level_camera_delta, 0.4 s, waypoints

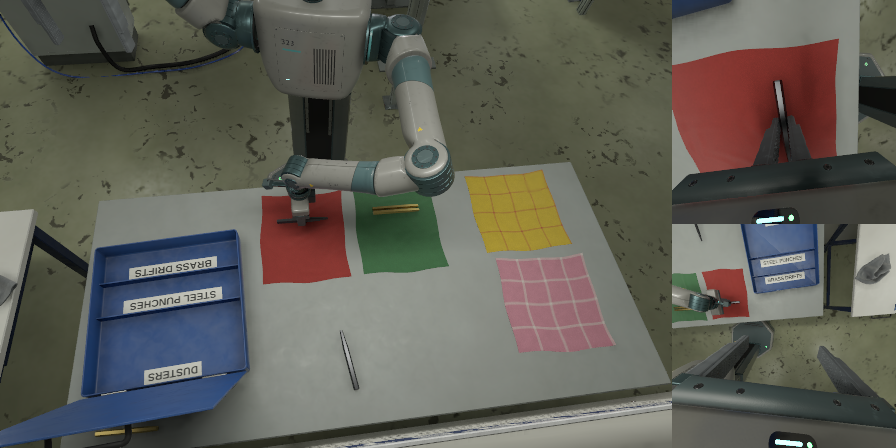R -442 555 665, 0 100 0, -99 0 11, 128. L -67 1148 598, 0 100 0, -10 0 99, 15. Base. Camera 2045, 3 89 45, 100 -4 0

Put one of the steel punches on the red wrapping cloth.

R500500500500500500500 L501500500500500500513
